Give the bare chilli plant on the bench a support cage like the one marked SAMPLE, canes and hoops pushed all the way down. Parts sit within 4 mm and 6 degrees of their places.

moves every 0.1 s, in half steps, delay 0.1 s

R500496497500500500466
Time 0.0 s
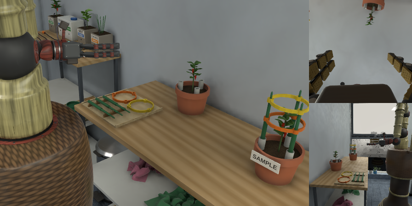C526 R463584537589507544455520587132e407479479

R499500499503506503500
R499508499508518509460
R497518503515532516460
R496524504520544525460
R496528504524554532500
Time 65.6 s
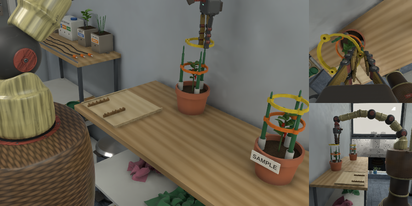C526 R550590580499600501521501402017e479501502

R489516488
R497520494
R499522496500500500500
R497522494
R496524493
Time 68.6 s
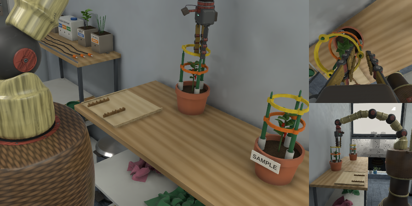C526 R548596579501600500521500402029e478501503

hold
hold
hold
hold
hold
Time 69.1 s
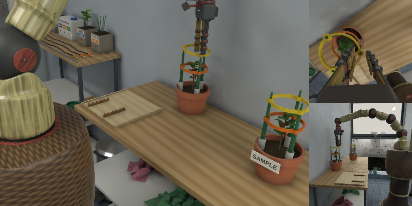C526 R548594579501600500521500402029e478501503

R497482497
R497472500
R487462509500502500500
R472466523500504500500
R456478541500506500500
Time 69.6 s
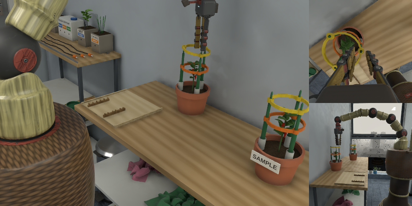C526 R547589580501600500520500402029e476499503

R444492552500508500500
R446500553501508501500
R450498549501508501500
R460498537501506501500
R469498526501506501500
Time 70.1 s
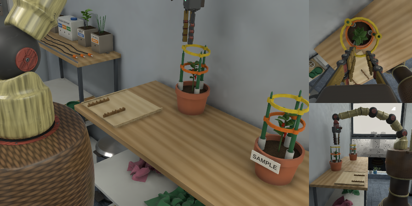C526 R534587594500600500513500401029e471502510

R481496512
hold
hold
hold
R500504497
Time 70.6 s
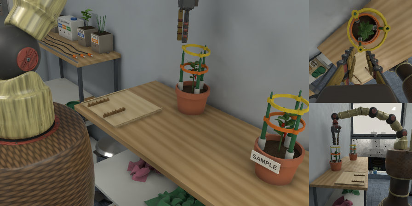C526 R531587596500600500511500401029e470502511

R499510496
R500514494
R500510494
R500506494
hold
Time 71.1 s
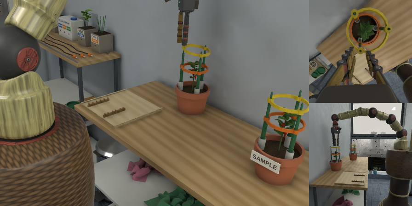C526 R531591596500600500511500401029e470503511

hold
R499496496500500500483
hold
hold
hold
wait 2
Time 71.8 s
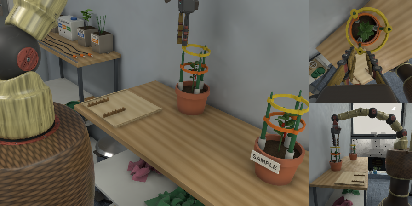C526 R531591596500600500511500401021e471503511

hold
hold
R499498496
R499506496
R497516494
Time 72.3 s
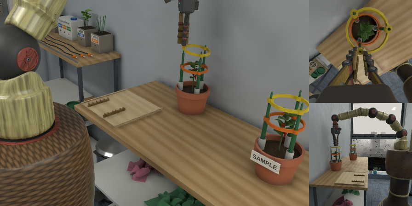C526 R531592596500600500511500401012e471503511

R497524494
R496526493
R496538493
R496546493
R497542491
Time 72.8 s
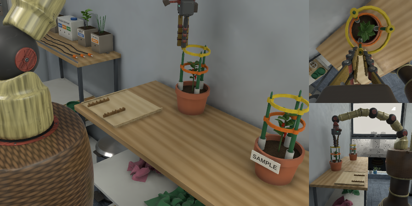C526 R531595596501600501512501401012e471505512

hold
hold
R497520491
hold
R496526493
R495534491
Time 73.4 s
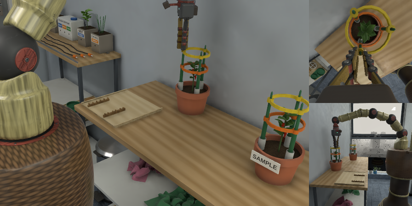C526 R531596596501600501511501401012e471505512

R493540490
R493538490
hold
hold
R496518493
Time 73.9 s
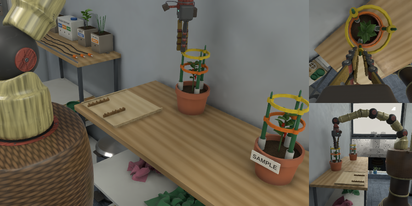C526 R531598596501600502512501401012e471505512

R497506494
R497504494
R496504496
R495502494
R495500494
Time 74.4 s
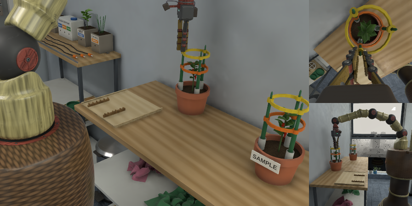C526 R531598597500600500511500401011e471505512

R496492496
R497484497
R497482497
R499488496
hold
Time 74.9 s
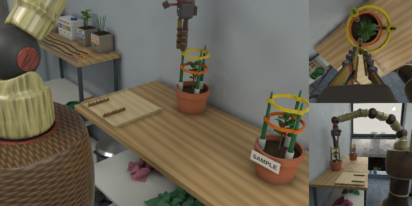C526 R530596597500600500511500401012e470504512

hold
hold
hold
R499496496500500500517
hold
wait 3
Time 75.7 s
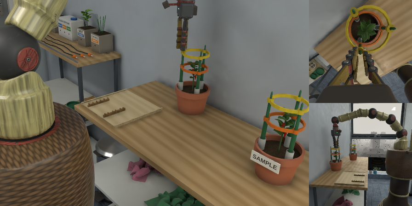C526 R530596597500600500511500401018e471505512

hold
hold
hold
R499484496
R497462494501500499500
R492442486506500495500
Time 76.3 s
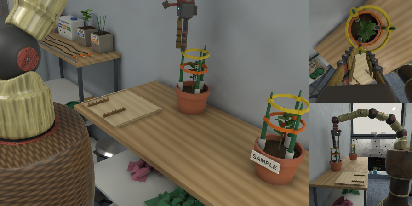C526 R530595597500600500511500401029e470503512

R479434468513500491500e469426458
R465434451520500487500
R457446439525500483500
R453464435525500480500
R454476436525502480500
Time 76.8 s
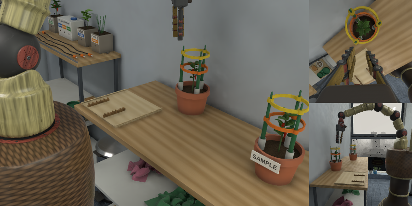C526 R524582588509599513512512401029e459483497

R457476442525500483500
R462480448520500487500
R477486467512500492500
hold
hold
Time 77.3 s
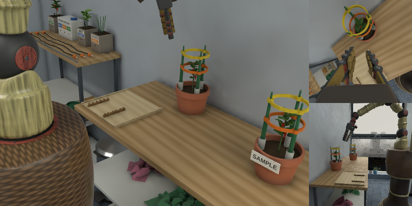C526 R514577575524592532515529406029e444468476

hold
hold
hold
R497492491
R497492491
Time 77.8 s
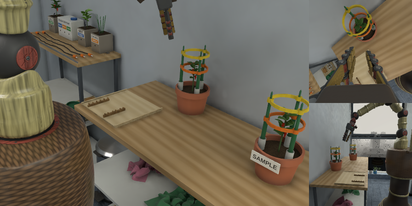C526 R515577575523592531515529405029e444468476

hold
hold
hold
hold
hold
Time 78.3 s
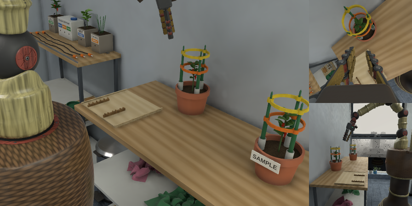C526 R514577575523592531515529405029e444468475

hold
hold
hold
hold
hold
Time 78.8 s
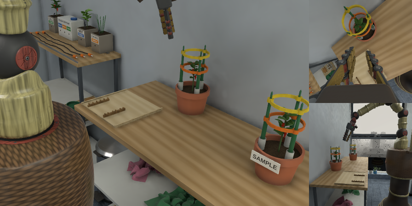C526 R514577575523592531515529405029e444468475

hold
hold
hold
hold
hold
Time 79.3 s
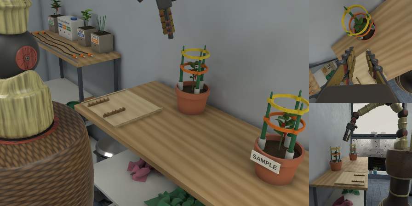C526 R514577575523592531515529405029e444468475

done
